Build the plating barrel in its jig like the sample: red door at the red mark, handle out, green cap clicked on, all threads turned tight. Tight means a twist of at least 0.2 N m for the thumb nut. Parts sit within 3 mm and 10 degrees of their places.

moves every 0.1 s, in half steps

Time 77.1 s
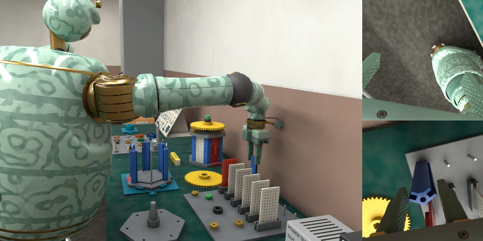C511 R573590507500600500529500404040e541516446 L372541567500600500584500446110e310507537

hold
R500498500500500500490
hold
hold
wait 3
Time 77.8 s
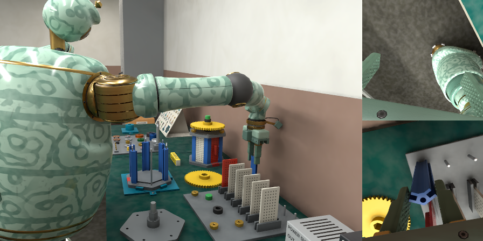C511 R573590507500600500529500404034e540516446 L372541567500600500584500446110e310507537

R499488497
R499474497
R500452500e498470496
R500432500
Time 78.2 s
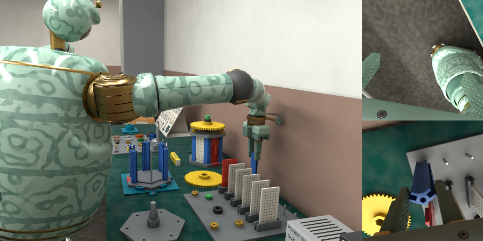C511 R573584507500600500529500404034e541513445 L372541567500600500584500446110e310507537

R498412499
R498404499
R493404500500498500500
R483410501500492500500e495466492
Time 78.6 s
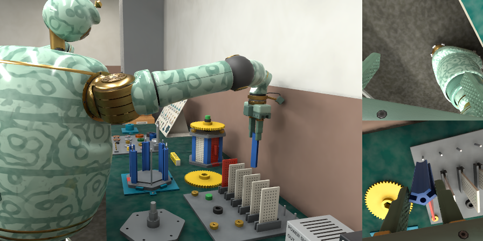C511 R572564507500600501530501405034e540504443 L372541567500600500584500446110e310507537

R459424498499482502500e499472486
R434442497497472501500
R405460498497458501500
R382474497499446502500
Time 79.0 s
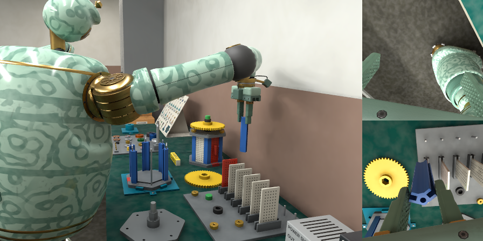C511 R559551507500600500550500413034e540498438 L372541567500600500584500446110e310507537

R368484496499440502500
R364488496499438502500
R361486497499436502500
R359486495499436502500
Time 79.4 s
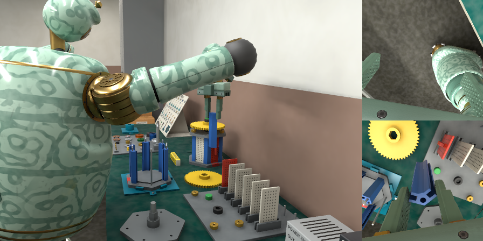C511 R529548507501600500583499445034e539494436 L372541567500600500584500446110e310507537

R361488497498438503500
R359488495498438503500
R361488497501438503500
R361488497501438503500
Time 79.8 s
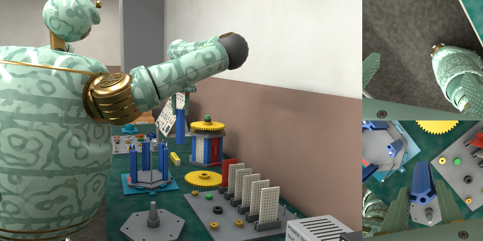C511 R499545507501600501599499489034e535490445 L372542567500600500584500446110e310507537

R373492497499442502500
R392498497499450502500
R431512497499470502500
R469520497501486503500
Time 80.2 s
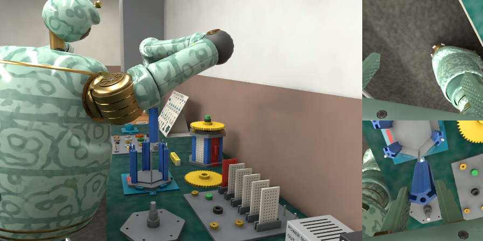C511 R477544507501600500597499523034e528488457 L372542567500600500584500446110e310507537

R491516499
hold
hold
R498498499
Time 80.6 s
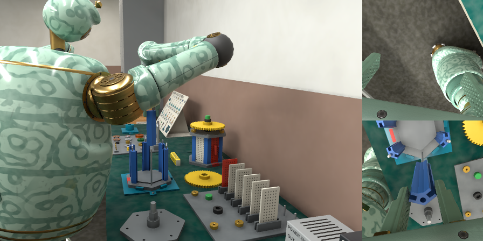C511 R476547507500600501597500525034e528490457 L372541567500600500584500446110e310507537

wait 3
R499500497
hold
R501498498
hold
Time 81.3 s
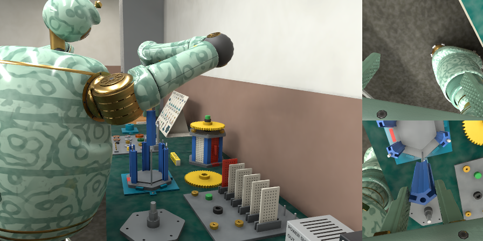C511 R476547507500600501597500525034e528490457 L372541567500600500584500446110e310507537

hold
R501506498
R501514498
R500520500499500502500
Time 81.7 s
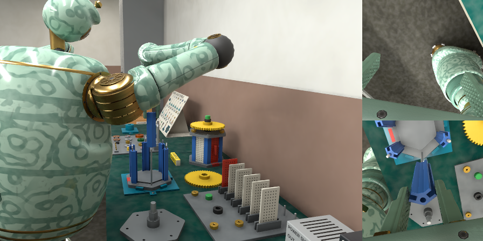C511 R476549507500600501597500525034e528491457 L372541567500600500584500446110e310507537

R498524499
R498540499
R501556498
R501570498
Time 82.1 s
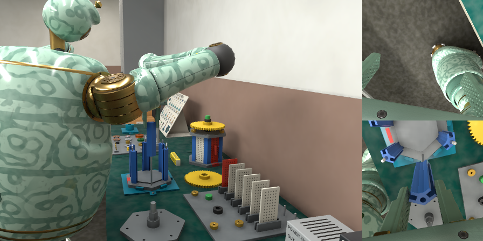C511 R476559507499600500597501525034e530496459 L372541567500600500584500446110e310507537

R501576498
R498580499
R498578499
R501574498
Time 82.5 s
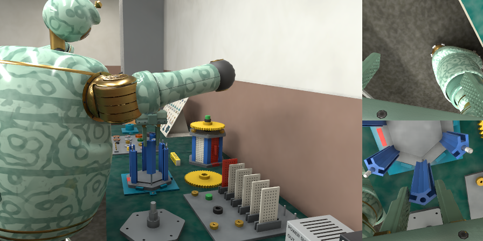C511 R476577507500600500597501525034e531507462 L372541567500600500584500446110e310507537

R501566498
R501548498
R500530500
R501514498
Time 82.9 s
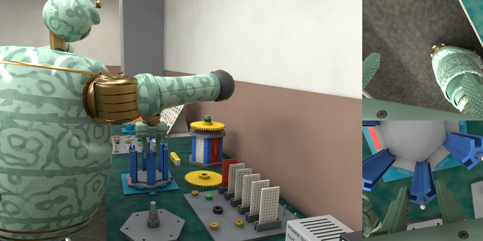C511 R477587507500600500597500525034e531515463 L372541567500600500584500446110e310507537

hold
hold
R500500500500500500512
hold
hold
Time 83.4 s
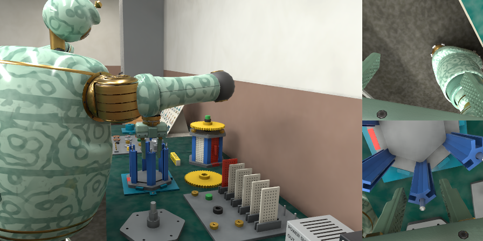C511 R477587507500600500597500525046e531516463 L372542567500600500584500446110e310507537

hold
R499492497
R501482498
R500462500
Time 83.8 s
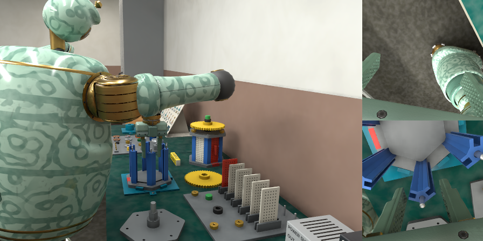C511 R477585507500600500597500525046e531514463 L372542567500600500584500446110e310507537

R500440500
R518434497498510499476
R546444493498528499500
R580466493500550500500
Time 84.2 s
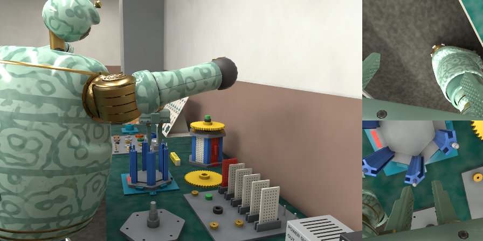C511 R481572506500600500599500515022e533505458 L372542567500600500584500446110e310507537

R611490491501568498500
R627506489499578497500
R628512490499580497500
R630516491499580497500
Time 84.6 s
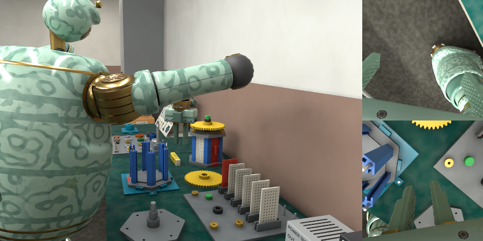C511 R507572504500600500592500460022e540504442 L372541567500600500584500446110e310508537

R631516489499580497500
R631516489499582497500
R631516489499580497500
R612518489499570497500
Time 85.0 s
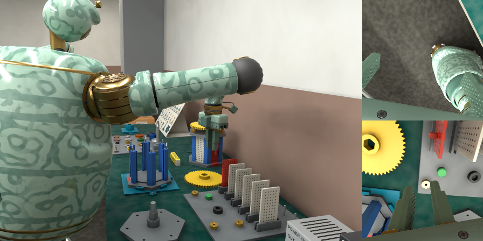C511 R536576501500600499552499415022e543507432 L372541567500600500584500446110e310508537

R580524493499550497500
R547522496501530498500
R520510498501512498500
hold
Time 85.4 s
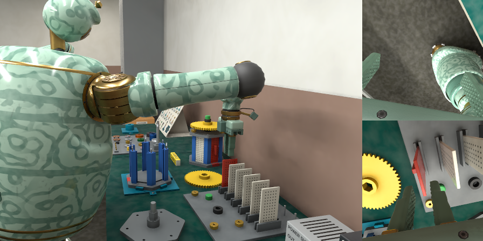C511 R548580500500600498528499404022e544509431 L372541567500600500584500446110e310508537

hold
hold
hold
R499512502
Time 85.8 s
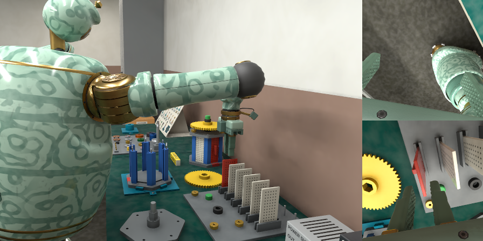C511 R548580500500600499529499404022e544509431 L372541567500600500584500446110e310507537

R499524502500498500500
R498530499
R498534499501498498500
R500532500
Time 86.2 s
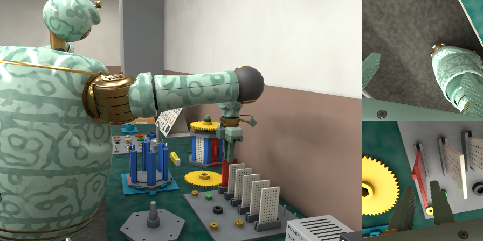C511 R548588500501600498530498405022e544512432 L372541567500600500584500446110e310507537

R500526500
R498514499
hold
hold
R501498498500500500478
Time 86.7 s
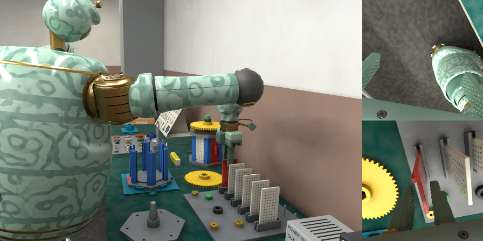C511 R548590500501600499530498405022e544513433 L372541567500600500584500446110e310507537

hold
hold
hold
hold
hold
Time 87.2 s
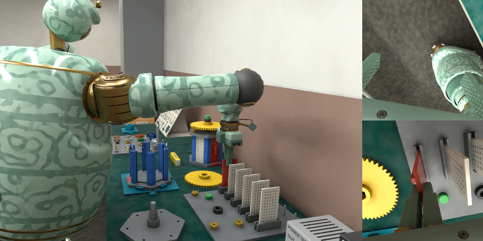C511 R548590500501600498530498405004e544513433 L372541567500600500584500446110e310507537

R500488500
R500476500
R498454499
R498434499
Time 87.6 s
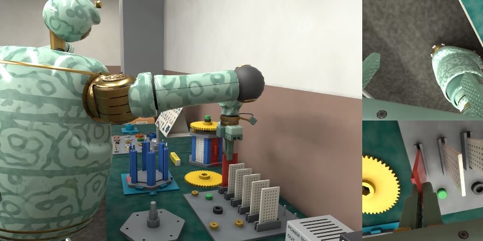C511 R548583500501600499530499405004e544511432 L372542567500600500584500446110e310507537

R500416500
R497408501
R493406500500498500500
R485410502498492499500
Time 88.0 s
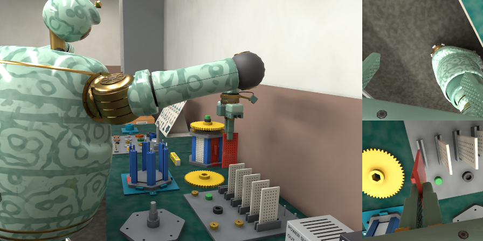C511 R547563500501600500531499405004e543503429 L372542567500600500584500446110e310507537

R465420507497482501500
R442434511499472502500
R412450516500460500500
R389464521500448500500
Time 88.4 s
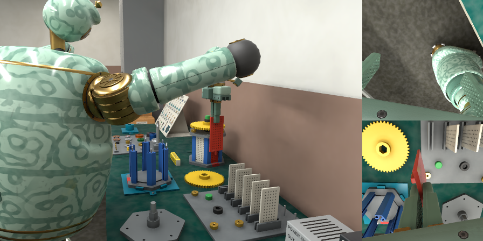C511 R532550504502600500554499416004e540495432 L372541567500600500584500446110e310507537

R378470523499442502500
R373474523499440502500
R370478523501438503500
R369482522501438503500
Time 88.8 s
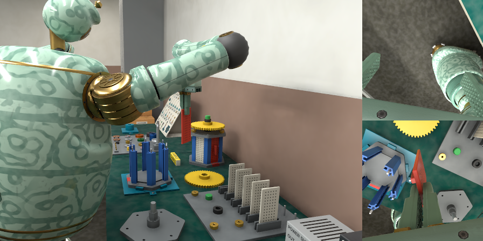C511 R504544509501600500586499449004e535490443 L372541567500600500584500446110e310507537

R368488524501438503500
R368492524501436503500
R368496524501436503500
R368500524501438503500
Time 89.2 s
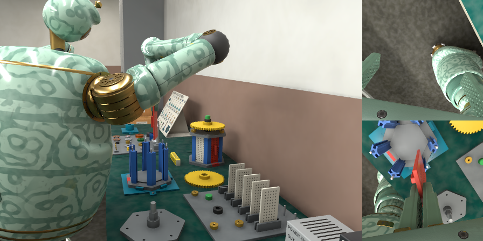C511 R475543515501600501600500495004e525488460 L372541567500600500584500446110e310507537

R376504522501442503500
R392508518501450503500
R432514512501468503500
R471520505501486503500
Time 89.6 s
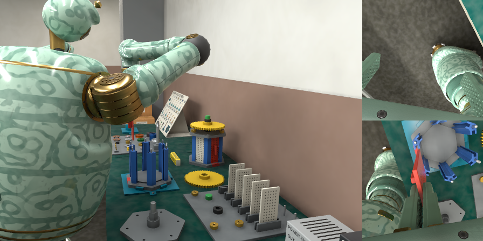C511 R456545519500600501597500525004e513489474 L372542567500600500584500446110e310507537

R492516502
hold
hold
hold
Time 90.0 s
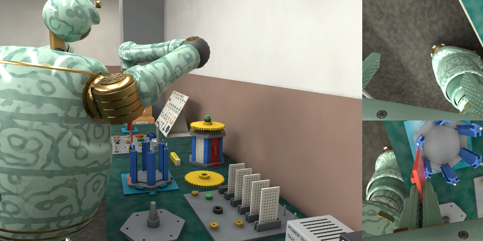C511 R456547519499600501597501526004e513491475 L372542567500600500584500446110e310507537

R501506498
R501516498500502500500
R499522497
R498522499
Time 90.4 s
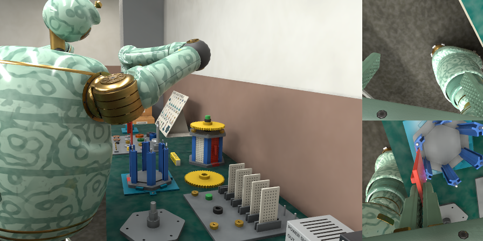C511 R456551519499600501597501525004e513493475 L372542567500600500584500446110e310507537

R498524499
R499528497
R501538498
R500550500
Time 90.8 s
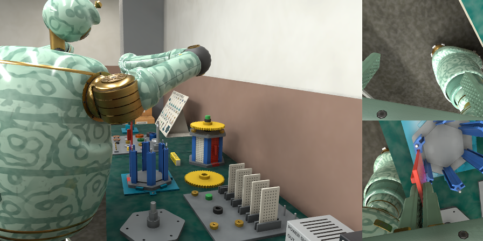C511 R456558519499600501597501525004e514497476 L372541567500600500584500446110e310507537

R500560500e504546512
R501570498e508554510
R501574498e503554511
R498574499e501556510
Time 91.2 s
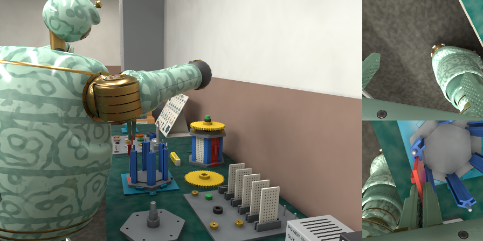C511 R456574519499600500597500524004e515508479 L372542567500600500584500446110e310507537

R498568499
R501560498
R501544498
R498526499
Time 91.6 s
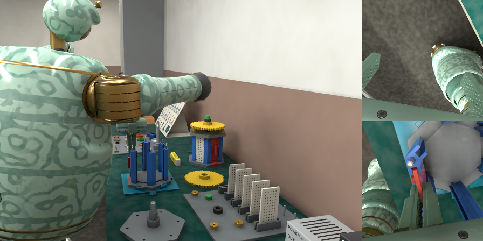C511 R456586519499600500597500524004e515518480 L372541567500600500584500446110e310507537

R500512500
hold
hold
hold
R499500497501500498513
